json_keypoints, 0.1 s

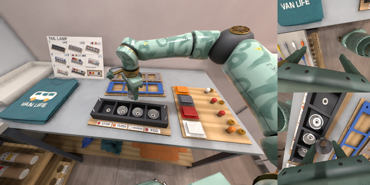R 528 -70 900, 0 -1 -100, 96 29 0, 55. L 425 445 993, 0 1 -100, -66 -75 -1, 110. Base. Head -14 46. Camera 203 -20 1243, 68 -17 -72, -25 -97 0
{"right": {"points": [528.1, -69.5, 1020.2, 492.0, -81.2, 900.4, 563.8, -59.3, 900.1]}, "left": {"points": [424.3, 444.0, 1113.5, 381.7, 395.8, 993.1, 467.5, 493.4, 993.8]}, "base": [0.0, 0.0, 0.000], "head": [-0.249, 0.797]}

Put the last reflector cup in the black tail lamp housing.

{"right": {"points": [526.1, -9.8, 1019.7, 491.6, -20.4, 899.6, 560.8, 0.8, 899.7]}, "left": {"points": [424.2, 444.0, 1113.5, 381.7, 395.7, 993.2, 467.5, 493.3, 993.8]}, "base": [-0.1, -0.1, 0.000]}
